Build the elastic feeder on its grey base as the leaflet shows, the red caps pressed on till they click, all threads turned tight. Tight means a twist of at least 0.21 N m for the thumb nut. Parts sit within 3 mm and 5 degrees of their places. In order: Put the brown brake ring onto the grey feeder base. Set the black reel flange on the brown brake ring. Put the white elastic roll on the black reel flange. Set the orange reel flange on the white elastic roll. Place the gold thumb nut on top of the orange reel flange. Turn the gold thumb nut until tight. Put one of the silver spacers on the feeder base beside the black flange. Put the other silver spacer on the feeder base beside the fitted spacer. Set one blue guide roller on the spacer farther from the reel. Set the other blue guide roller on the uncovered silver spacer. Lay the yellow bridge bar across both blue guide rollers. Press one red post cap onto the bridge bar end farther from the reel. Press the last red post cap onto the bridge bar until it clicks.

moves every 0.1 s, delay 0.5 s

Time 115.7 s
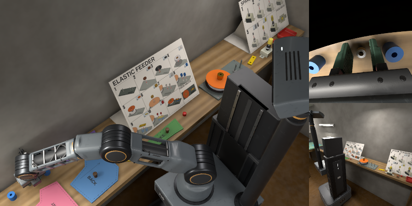C549 R380774388477594525572500569023e471699380

hold
R500493500
R501485500
R505474502500499500500
R511467506
R523466512499499500500
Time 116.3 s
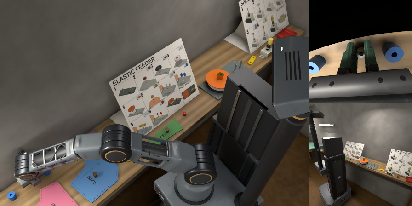C549 R380774388477594525572500569017e471699380

R533470517499498500500
R540474520500498500500
R542479521
R543482523500498499500
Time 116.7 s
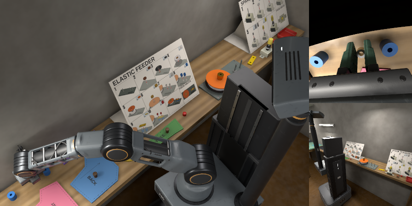C549 R382764389476594525572500570017e475692381

R544482523500498499500
R544483523500498499500
R543484524500498499500
R543484525500498500500
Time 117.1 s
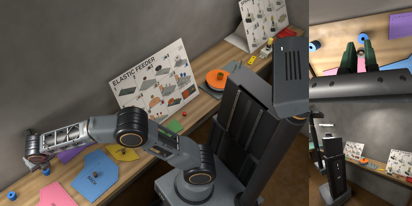C549 R399752398475594524570501572017e490676384

R543484525500498500500
R544485526500498499500
R543485527500498499500
R542486527500498499500
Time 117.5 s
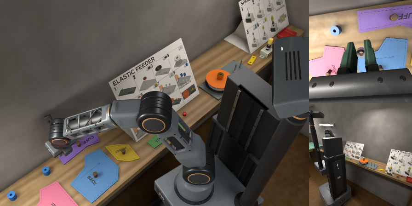C549 R418745408474594523567500574017e508665388

R542487528500497499500
R542488529
R542488530501498500500
R541490531501497500500
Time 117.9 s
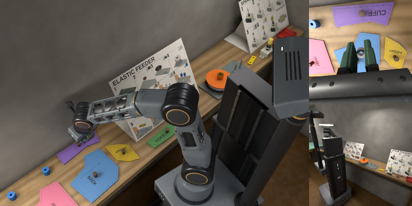C549 R435739418473594522565501576017e525659388

R541493532
R540495534500498499500
R540497535500497499500
R541500534
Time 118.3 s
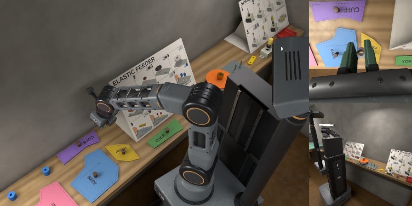C549 R456733432472594521561501579017e539658384

R542502532500498500500
R543505529500498500500
R544508526500498499500
R541511521501498499500
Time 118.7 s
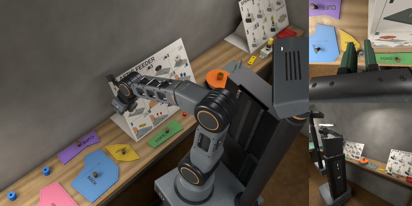C549 R471730445472594520558500581017e544658380

R534514515
R522516509500499500500
R511514505
R504508502
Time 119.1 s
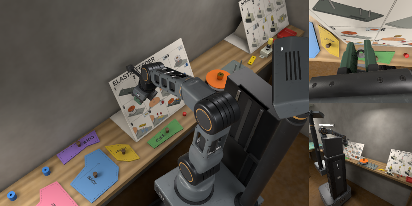C549 R492733459471594518555501583017e542658379

R501503500
hold
hold
B499500499
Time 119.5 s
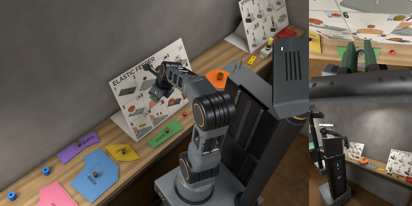C549 R502739464471594518554501584017e541658381

B492500491
B479500476
R502500502 B465501459
B453502446
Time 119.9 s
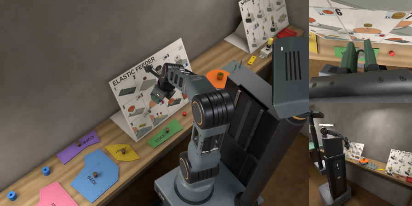C549 R503739464471594518554500584017e541658382

B446503439
B443503436
B445503438
B450503445
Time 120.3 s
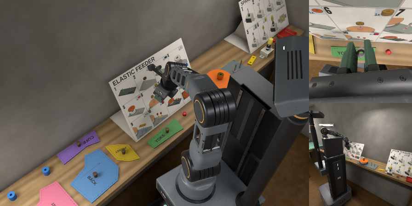C549 R511739470472594520558500582017e547658387

B460502457
B473501473
R498500499500500499500 B488501489
hold
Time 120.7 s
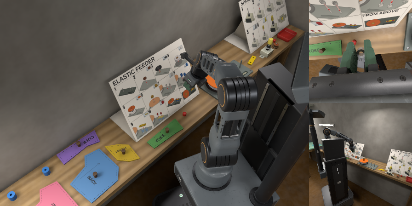C549 R552739490476594525574500568017e568658400

hold
hold
hold
hold
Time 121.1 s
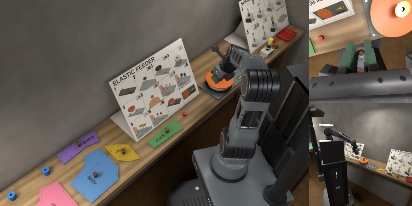C549 R573739496479594527580500560017e579658405

R504501506
R509502513500499500500
R516504522500498500500
R522505531
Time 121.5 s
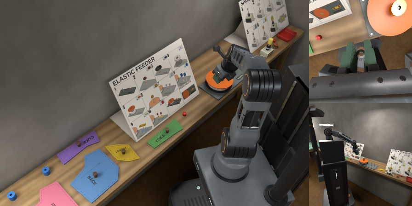C549 R572739495479594527580500561017e579658405

R528506539500498500500
R530507543500497500500
R532507544501497500500
R532507544501497500500
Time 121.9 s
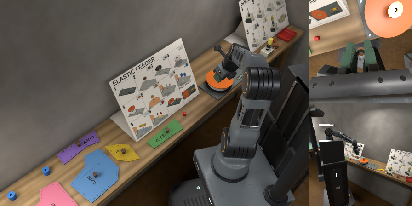C549 R576740501479594527579500562017e580658411

R532507545501498500500
R532507545501498500500
R531507544501497500500
R530507543
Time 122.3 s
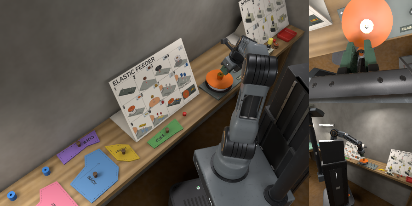C549 R588743519477594525576501565017e584662431

R528510539501498499500
R523512533
R514514521500499500500
R506514509
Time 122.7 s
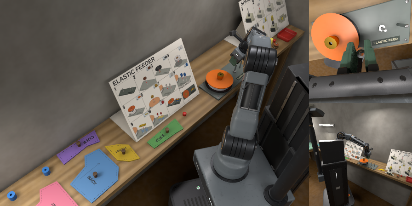C549 R602746539476594525573501568017e592672450

R502509502
R500503500
hold
hold
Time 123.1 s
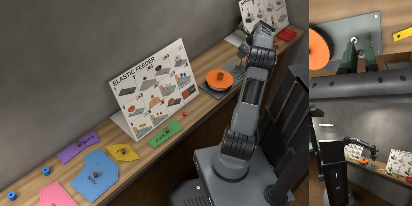C549 R612752553476594524571501570017e598685463

R500501501501500499500
R500504502
R500505502
R500506501
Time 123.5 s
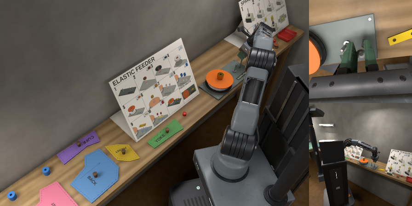C549 R613754554476594524571500570017e599686464

R500505500
R500504500
R500504500
R500505500
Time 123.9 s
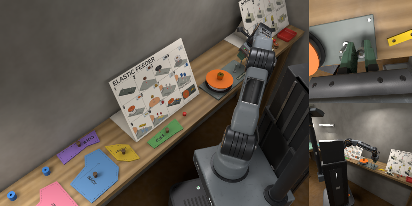C549 R613756554476594525571499570017e599687464

R500507500
R500510500
R500514500
R500518500
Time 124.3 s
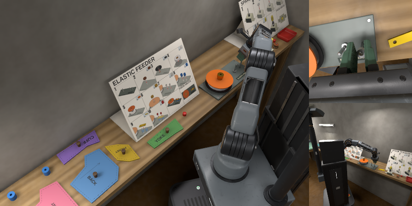C549 R613758554476594525571499570017e599687465

R499519500
R499517500
R500513500
R500511500
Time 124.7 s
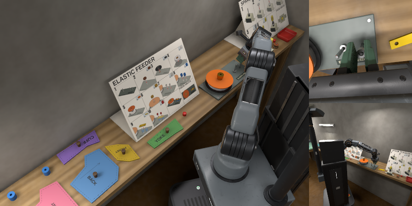C549 R613762554476594525571499570017e599689466

R500506500
R499503500
hold
hold
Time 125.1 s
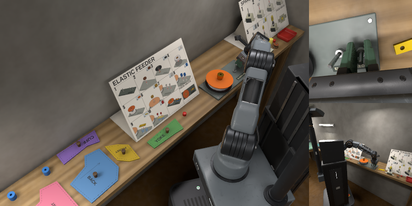C549 R613770554476594525571499570017e600691468

hold
R500501500501500500510
R500501500501500500508
R500500500500500500500
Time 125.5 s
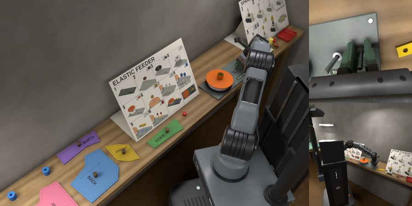C549 R613771554477594525571499570017e600692468

hold
hold
hold
hold
hold
